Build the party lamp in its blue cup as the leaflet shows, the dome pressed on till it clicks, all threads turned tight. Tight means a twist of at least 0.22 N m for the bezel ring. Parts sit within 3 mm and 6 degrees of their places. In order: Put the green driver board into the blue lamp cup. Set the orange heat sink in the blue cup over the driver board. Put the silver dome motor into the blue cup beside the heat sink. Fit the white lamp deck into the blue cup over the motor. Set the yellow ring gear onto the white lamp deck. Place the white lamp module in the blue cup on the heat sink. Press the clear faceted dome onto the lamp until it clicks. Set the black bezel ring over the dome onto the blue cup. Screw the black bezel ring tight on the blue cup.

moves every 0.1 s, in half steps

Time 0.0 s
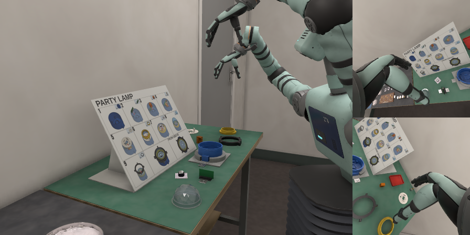C514 R558531559500600500400500507081t513490603i518589604m503590605e628533592 L537498465500600500600500493081t513510603i518411604m503410605e578484397

R503496498 L503498498m500501500
L498506494500504500500t500494501i500506501m500506500
L490520487500512500500t500489501i500511501m500512500e465530482
L484544482500524500500t500488501i500512501m500512500e446550464
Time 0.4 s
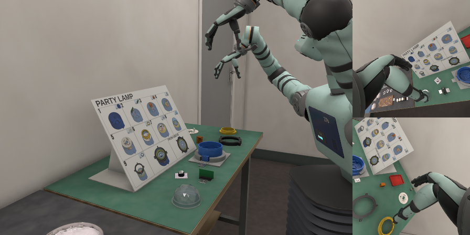C514 R558531559500600500400500507081t513490603i518589604m503590605e628533592 L536502464500600500599500487071t513503605i518420606m503419605e575487395

L481570482500536500500t500488500i500511500m500512500
L483586485502548499500t500489500i500511500m500512500
L487594487502560499500t500488500i500511500m500512500
L490592487500566500500t500488500i500511500m500512500
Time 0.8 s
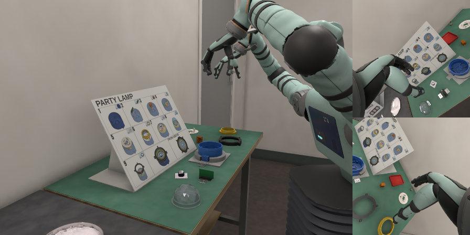C514 R558531559500600500400500507081t513490603i518589604m503590605e628533592 L531521461500600500586500449043t513489605i518433606m503433605e563503382

L490588487500566500500t500489500i500512500m500512500
L493584491502568499500t500490500i500512500m500511500
L493582491500568497500t500491500i500506500m500505500
L493582491499566498500t500496500i500504500m500504500
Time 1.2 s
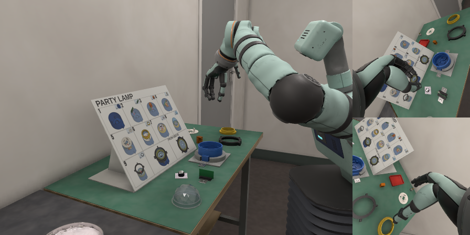C514 R558531559500600500400500507081t513490603i518589604m503590605e628533592 L529541459500600500550500413020t513477605i518445606m503444605e554525374

L492582493500566500500t500500499m500501500e475600497
L492582493500568500500t500495498i500506498m500504499e480598503
L493584491499568498500t500498500i500501500m500501500e484590512
L493588491500566500500t500495499i500503499m500502499
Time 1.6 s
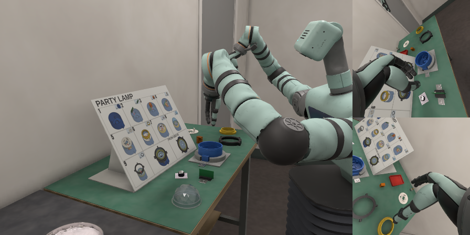C514 R558531559500600500400500507081t513490603i518589604m503590605e628533592 L527560458500600500501500400014t513475604i518448605m503447605e550545374

L493596491500566500500t501491498i500505498m500503499
L490594490500560500500t500501500i500498500m500499500
L490588490500550500500t500503501
L493570491498536501500
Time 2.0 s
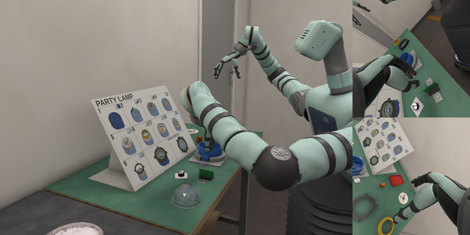C514 R558531559500600500400500507081t513490603i518589604m503590605e628533592 L525580456501600500460501408014t513473604i518447605m503447605e549561378

L494548492498522501500
L496526495500512500500
L500508497
hold
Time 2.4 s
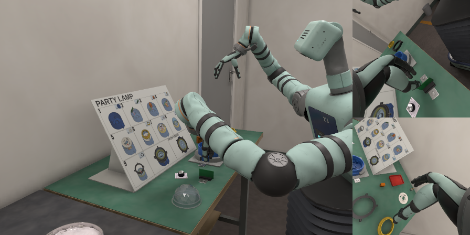C514 R558531559500600500400500507081t513490603i518589604m503590605e628533592 L524586455501600500453501412016t513474604i518446605m503446605e549565380

hold
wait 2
L502494496
hold
L503494498
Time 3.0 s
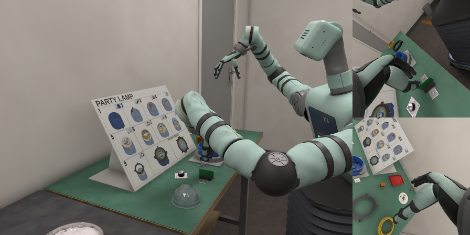C514 R558531559500600500400500507081t513490603i518589604m503590605e628533592 L524585455501600500453500412016t513474604i518446605m503446605e549565380

L503496498
hold
hold
L502508499497500502500
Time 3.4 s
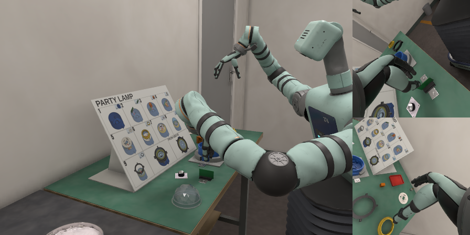C514 R558531559500600500400500507081t513490603i518589604m503590605e628533592 L524585455500600500453500412016t513474604i518446605m503446605e550565380

L503518500495500504500
L503528500497500502500
L500534500497500502500
L502530499
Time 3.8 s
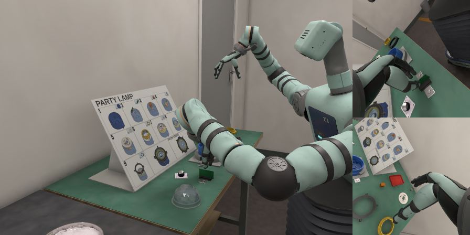C514 R558531559500600500400500507081t513490603i518589604m503590605e628533592 L524593455499600497453496412016t513474604i518446605m503446605e550568380

L503524498
L502516499
L502508499
hold
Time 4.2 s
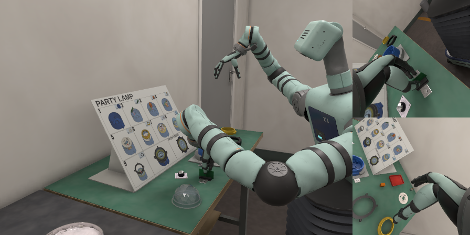C514 R558531559500600500400500507081t513490603i518589604m503590605e628533592 L524596455498600497453496412016t513474604i518446605m503446605e551570380

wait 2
L502498499t500496500i500504500m500504500
L503500500500502500500
L503500500t500496500i500505500m500505500
Lt500496500i500505500m500505500
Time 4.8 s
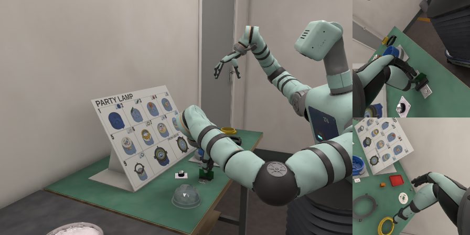C514 R558531559500600500400500507081t513490603i518589604m503590605e628533592 L524597456498600497452496412009t513471604i518450605m503450605e551571381

Lt500496500i500505500m500505500
Li500505500m500505500
Lt500496500i500505500m500505500
Lt500496500i500504500
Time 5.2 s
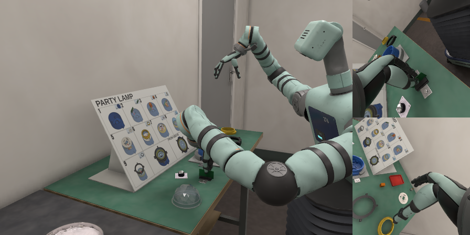C514 R558531559500600500400500507081t513490603i518589604m503590605e628533592 L524596456498600497452496412000t513468605i518455606m503456605e551571381

Lt500497499i500502499m500500499
Lt500493497i499504497m500501498
hold
L502494499t500491497i500505498m500504499
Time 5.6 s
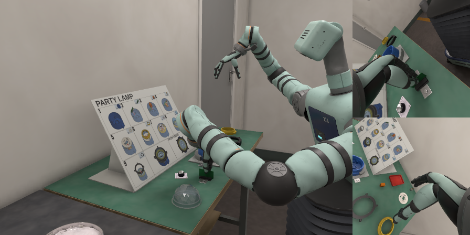C514 R558531559500600500400500507081t513490603i518589604m503590605e628533592 L524597456498600497452496412000t513467604i517456605m503456605e551571381

L502478499t501492498
L503460500
L506440513
L507428535502500499500
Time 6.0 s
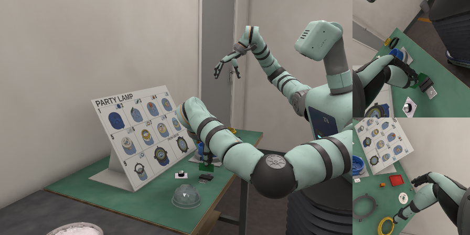C514 R558531559500600500400500507081t513490603i518589604m503590605e628533592 L524589457498600497452496412000t513467605i519456606m503457605e549565382

L513434568
L517446596504498499500
L520462609
L521478611504500499500
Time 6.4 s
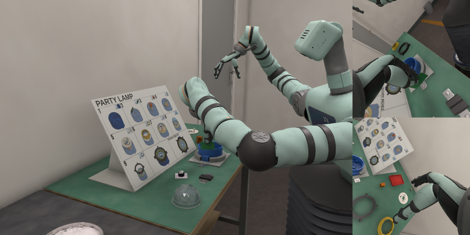C514 R558531559500600500400500507081t513490603i518589604m503590605e628533592 L527577477500600498453498412000t513467605i519456606m503457605e545557398

L520500596
L516520574
L508530539
L504532512
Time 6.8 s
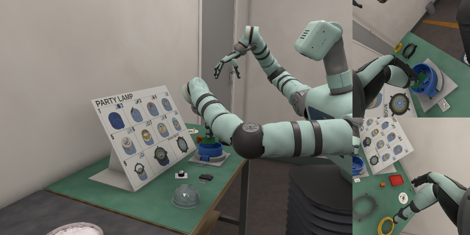C514 R558531559500600500400500507081t513490603i518589604m503590605e628533592 L530580493500600499452499412000t513467605i519456606m503457605e546558412

L503520500
hold
hold
L503498498i499506498
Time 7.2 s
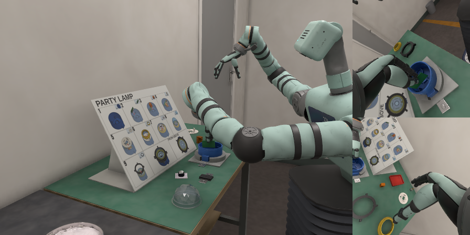C514 R558531559500600500400500507081t513490603i518589604m503590605e628533592 L530583494500600500453500412000t513467605i519456606m503457605e546560412

L502500496503500500500
L500508497514502502500
L500514497524504501500
L500516497516502498500
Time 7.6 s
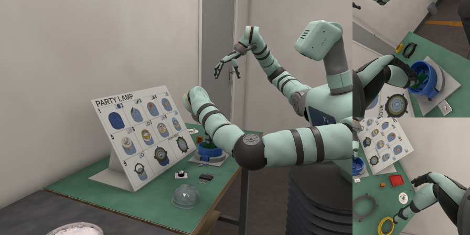C514 R558531559500600500400500507081t513490603i518589604m503590605e628533592 L530585494499600509451508413000t513467605i518457606m503457605e546566409

L502514499503502495500
L501508502499500496500
L502500499
hold
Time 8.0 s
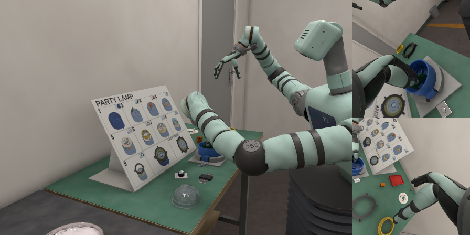C514 R558531559500600500400500507081t513490603i518589604m503590605e628533592 L530588494502599511451510413000t513467605i518457606m503457605e547568409

hold
hold
L502500499
L503504500497498500500
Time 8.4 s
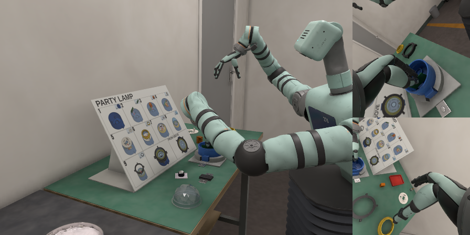C514 R558531559500600500400500507081t513490603i518589604m503590605e628533592 L530588494502599511451510413000t513467605i518457606m503457605e547568409

L502506499
L502504499
L503502498
L500500497
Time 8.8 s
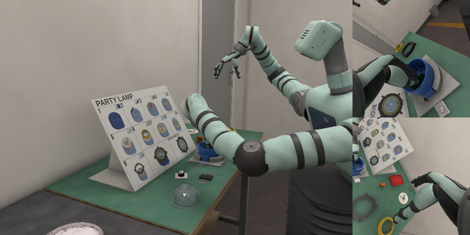C514 R558531559500600500400500507081t513490603i518589604m503590605e628533592 L530590494503600509452509413000t513467605i518457606m503457605e547568409

L499500498
L498498501
L500498500502500503500
L503498498504500505500
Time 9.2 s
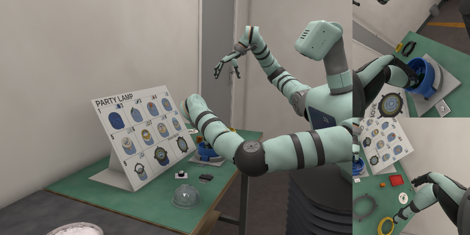C514 R558531559500600500400500507081t513490603i518589604m503590605e628533592 L529590495502600510452509413000t513467605i518457606m503457605e547569409

L505500496505500509500e505520493
L506502495507500512500
L506504495506500511500
L506502495
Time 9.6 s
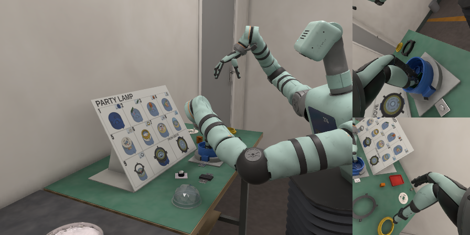C514 R558531559500600500400500507081t513490603i518589604m503590605e628533592 L529591494494599514452509413000t513467605i518457606m503457605e548573407

L505498496501500502500
hold
hold
hold
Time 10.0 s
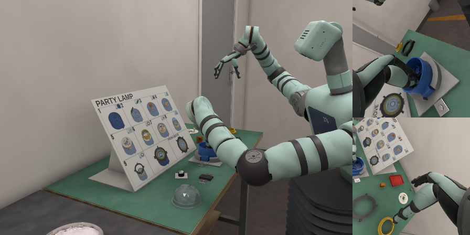C514 R558531559500600500400500507081t513490603i518589604m503590605e628533592 L530592494494599514452510413000t513467605i518457606m503457605e548573406

L503498500492500503500
L505500503480500511500
L505500503472500517500
L504500502470500516500
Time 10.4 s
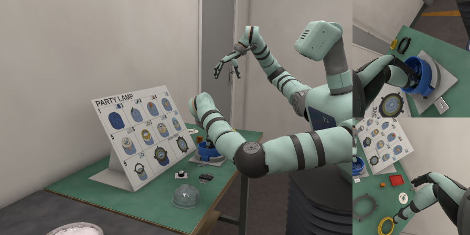C514 R558531559500600500400500507081t513490603i518589604m503590605e628533592 L530592494487599502451495413000t513467605i518457606m503457605e547568410

L504500502473498514500
L504502502477500513500
L504504499485500510500
L503504498491500505500t502491497
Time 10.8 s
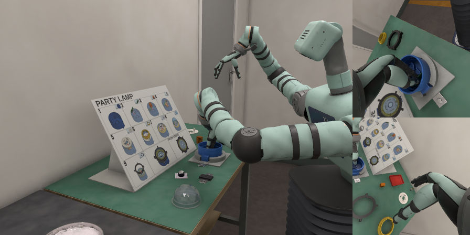C514 R558531559500600500400500507081t513490603i518589604m503590605e628533592 L530593494478596485453476415000t513467605i518457606m503457605e546561415

L502504499494500502500
L502504499498500501500
hold
hold
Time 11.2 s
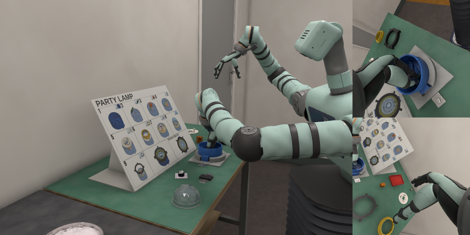C514 R558531559500600500400500507081t513490603i518589604m503590605e628533592 L530594494477596482453473416000t513467605i518457606m503458605e547561416

hold
L502494499506500498500
L502486496512500496500
L501478494518500491500
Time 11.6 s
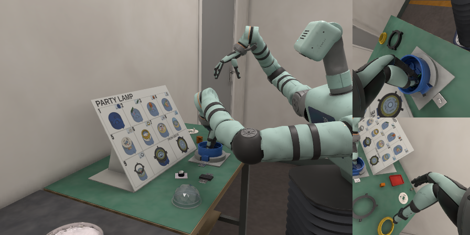C514 R558531559500600500400500507081t513490603i518589604m503590605e628533592 L530593494479597488453479414000t513467605i518457606m503457605e546562414

L499470493523500487500
L501466494527500486500
L501466494529500485500
L501470494526500487500
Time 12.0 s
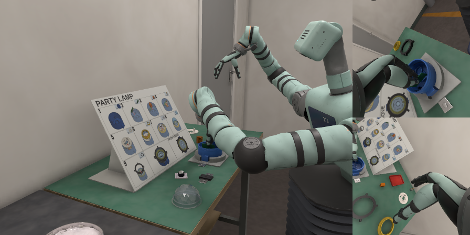C514 R558531559500600500400500507081t513490603i518589604m503590605e628533592 L530586494490599508452502413000t513467605i518457606m503457605e546566409

L499478496518500491500
L500486497511500494500
hold
hold
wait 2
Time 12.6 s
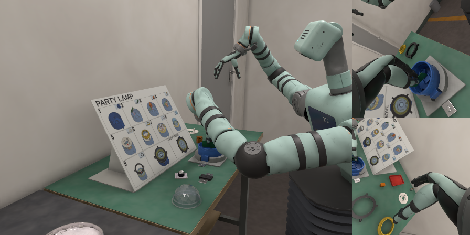C514 R558531559500600500400500507081t513490603i518589604m503590605e628533592 L530584494493599515452510413000t513467605i518457606m503457605e547568407

L502502499495492504500
L500506500491484507500
L500506500491482507500
L500508500489482506500
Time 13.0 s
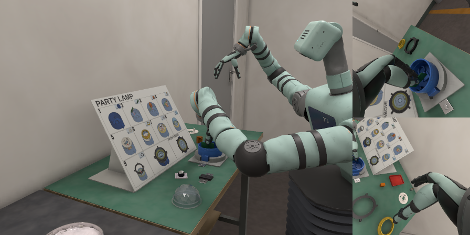C514 R558531559500600500400500507081t513490603i518589604m503590605e628533592 L529586494488599508460503408000t513467605i518457606m503457605e547567406

L500510500493488501500
L500512500496496495500
L502506499498500497500
hold
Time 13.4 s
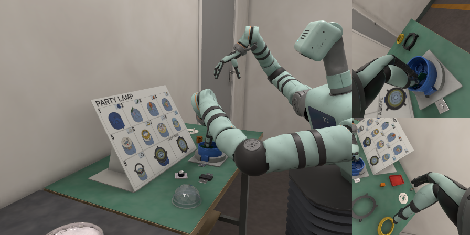C514 R558531559500600500400500507081t513490603i518589604m503590605e628533592 L529588495489599503465499406000t513467605i518457606m503457605e546567407

hold
L500498497500502497500
L499500498497504490500
L497502500494504482500
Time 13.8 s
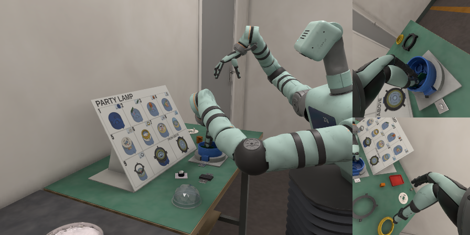C514 R558531559500600500400500507081t513490603i518589604m503590605e628533592 L529589495493600502463500407000t513467605i518457606m503457605e546566408

L498504501496502485500
L500504500
L500506497t500491497m500501500
hold
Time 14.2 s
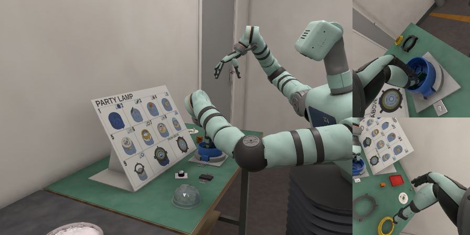C514 R558531559500600500400500507081t513490603i518589604m503590605e628533592 L529590495499600501462500407000t514467605i518457606m503458605e547566410

L496504498
L500500497
hold
hold
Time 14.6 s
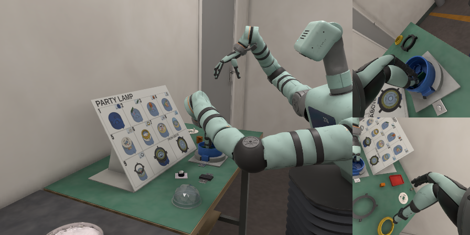C514 R558531559500600500400500507081t513490603i518589604m503590605e628533592 L529590495499600501462500407000t514467605i518457606m503457606e547566410

hold
hold
hold
L503494498
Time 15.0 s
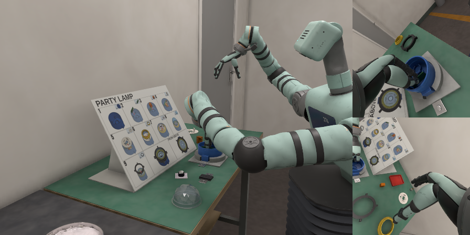C514 R558531559500600500400500507081t513490603i518589604m503590605e628533592 L529590495499600501463500407000t514467605i518457606m503457606e547566410

L503490498501500504500t499491497m501503499
L503484498502500506500
L503480498503502508500
L503476498503502508500
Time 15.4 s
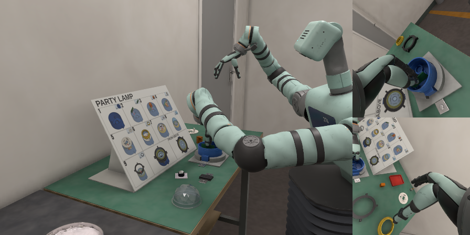C514 R558531559500600500400500507081t513490603i518589604m503590605e628533592 L529587495495600502462500408000t514467605i518457606m504457606e546565409

L502476496503500508500
L502480496503500508500
L503484498504500505500
L503488498
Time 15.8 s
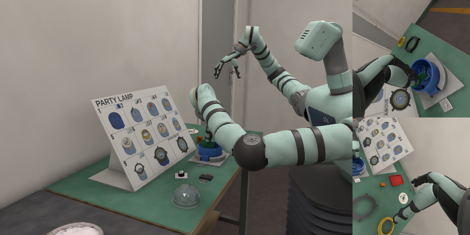C514 R558531559500600500400500507081t513490603i518589604m503590605e628533592 L529584494490599505462501408000t514467605i518457606m504457606e546564408

L502494499
hold
hold
L502502499498506491500
